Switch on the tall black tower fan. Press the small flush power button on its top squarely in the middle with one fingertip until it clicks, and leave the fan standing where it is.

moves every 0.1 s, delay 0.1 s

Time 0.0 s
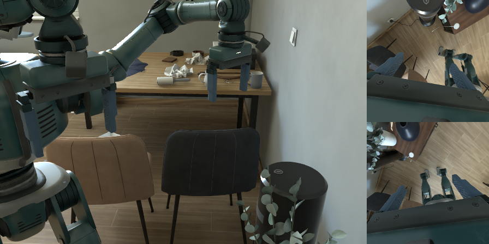C525 R462564366500600500424500434110e390522350 L533579459501600499425500434110e490537520

hold
L507503498500499500500
L519507496500498500500
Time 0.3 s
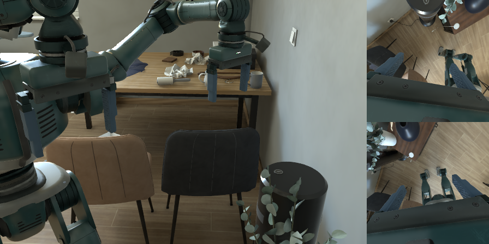C525 R462564366500600500424500434110e390522350 L534579459501600499425500434110e490537520

L532513492500497500500
L543518489500496500500
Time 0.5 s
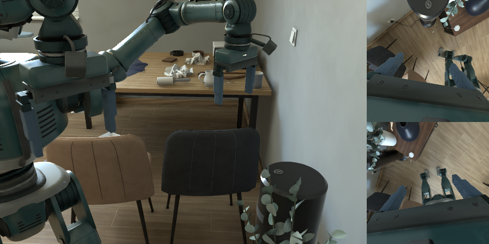C525 R462564366500600500424500434110e390522350 L539581458500600499426500432110e491537517

L548522489501495500500
L548525489501495499500
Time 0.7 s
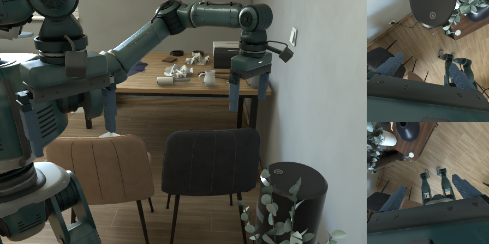C525 R462564366500600500424500434110e390522350 L549585456500600500429500430110e496536512

L546528489500495499500
L544532489500495499500
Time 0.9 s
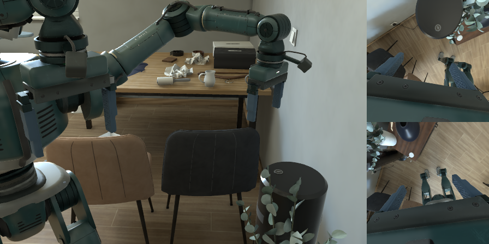C525 R462564366500600500424500434110e390522350 L559591453500600501431500427110e501536504

L537534491500496499500
L527534493500496499500
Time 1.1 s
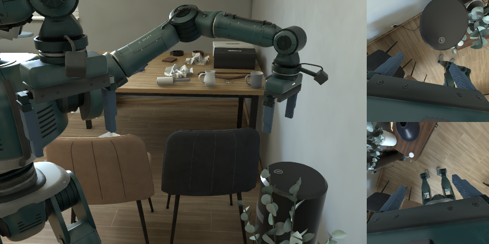C525 R462564366500600500424500434110e390522350 L568598451500600501434501425110e506538496

L517529496500497499500
L508522498499498499500
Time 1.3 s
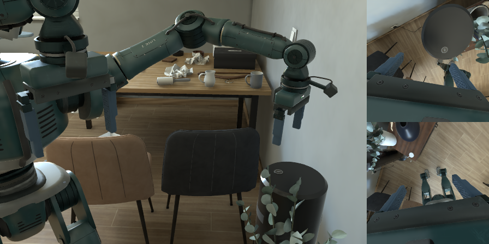C525 R462564366500600500424500434110e390522350 L573605450500600501436501423110e510542490

L503514499
L501506500500499500500
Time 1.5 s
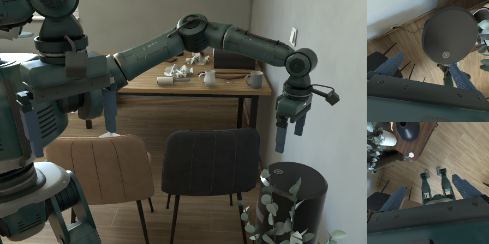C525 R462564366500600500424500434110e390522350 L574610450500600500437500422110e511544489

hold
hold
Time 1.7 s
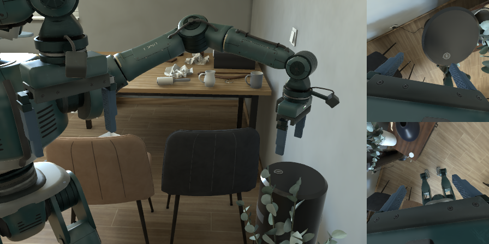C525 R462564366500600500424500434110e390522350 L575610450500600501438501422110e511544488

L500501500
L501509500
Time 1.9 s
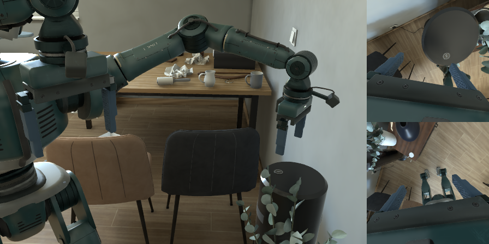C525 R462564366500600501424500434110e390522350 L575610449500600501438501422110e511544488

L503517499
L503520499
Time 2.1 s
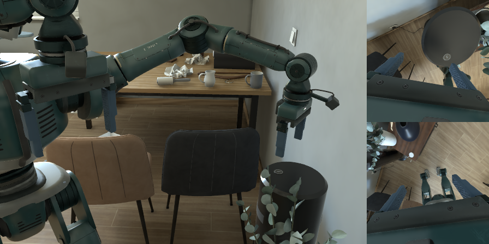C525 R462564366500600501424500434110e390522350 L575613449500600501438501422110e512545488

L502520499
L501518500e501503497
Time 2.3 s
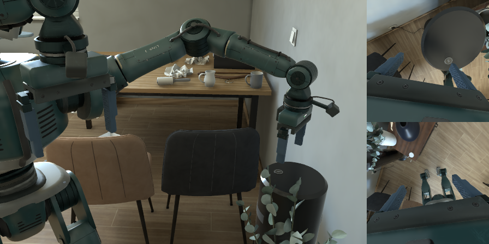C525 R462564366500600501424500434110e390522350 L576617449500600501438501422110e513547487

L500515500
L500514500
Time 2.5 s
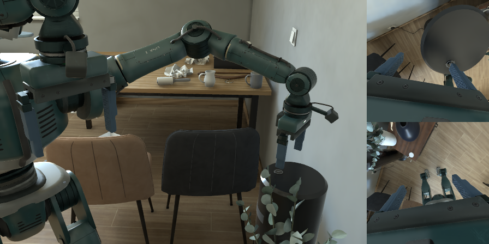C525 R462564366500600500425500434110e390522350 L576621449500600501438501422110e513548486

L500514500
L500511500
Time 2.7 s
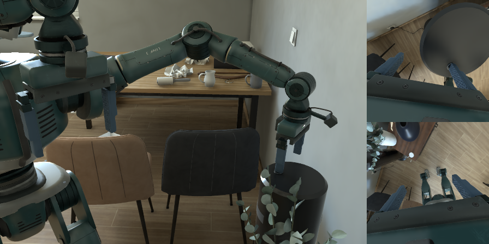C525 R462564366500600500424500434110e390522350 L576624449500600501438500422110e514549486

L500511500
L500511500
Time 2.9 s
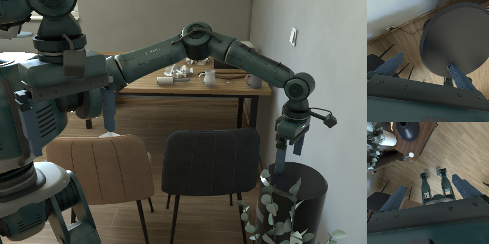C525 R462564367500600500425500434110e390522350 L576624449500600499438499422110e514549486

L500511500
hold
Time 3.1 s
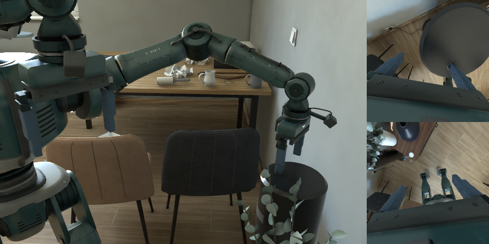C525 R462564367500600500424500434110e390522350 L576624449500600498437498422109e514550486

hold
hold
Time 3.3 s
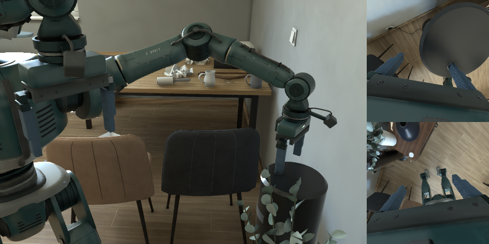C525 R462564367500600500424500434110e390522350 L576624449499600498437498422109e514550486

L500501501
L499489501
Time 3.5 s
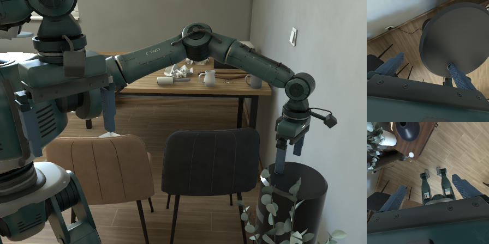C525 R462564367500600500424500434110e390522350 L576624449499600498438498422110e514550486

L495471501
L490456502
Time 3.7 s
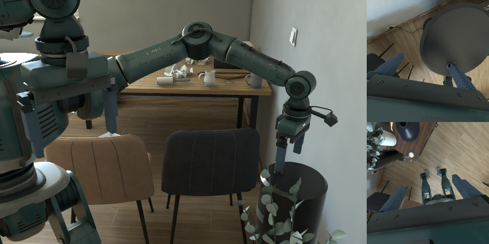C525 R462564366500600501424500434110e390522350 L575621449499600500438499422110e514549487

L485454504
L481459505
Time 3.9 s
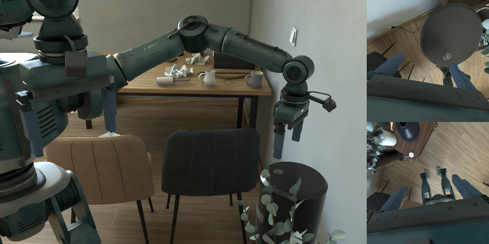C525 R462564366500600501425500434110e390522350 L573611450500600500438500422110e511545489

L479466505
L479473506e486487517
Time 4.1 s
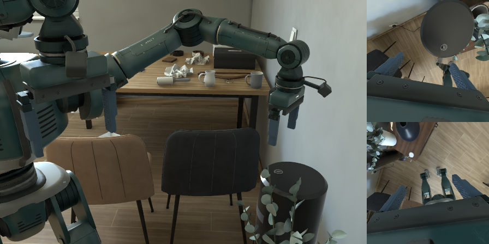C525 R462564366500600501425500434110e390522350 L568602451501600500438501422110e508541494

L483481504500500500500
L488488503
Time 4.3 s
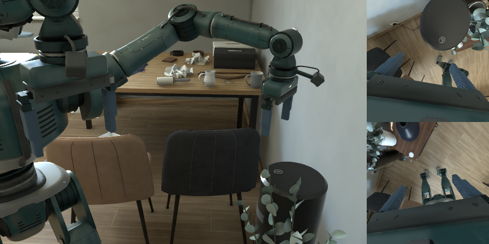C525 R462564366500600501424500434110e390522350 L564597452501600500438501422110e505538498

L493495502
hold
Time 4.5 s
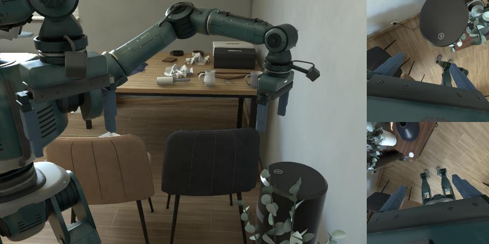C525 R462564366500600501424500434110e390522350 L561595453501600500438501422110e503537500

L500500500
hold
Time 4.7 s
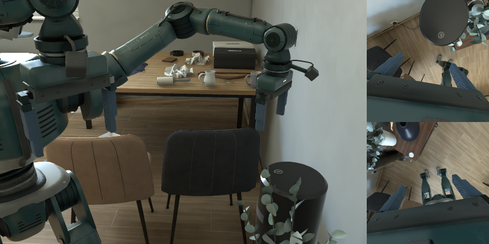C525 R462564366500600501425500434110e390522350 L561595453501600500438501422110e503537501

hold
hold
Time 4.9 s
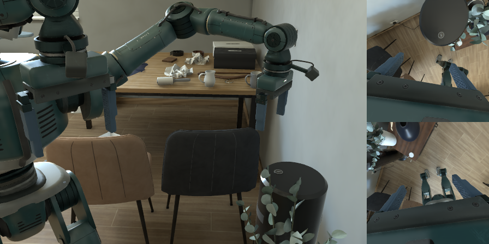C525 R462564366500600501424500434110e390522350 L561595453501600500438501422110e503537500

hold
hold
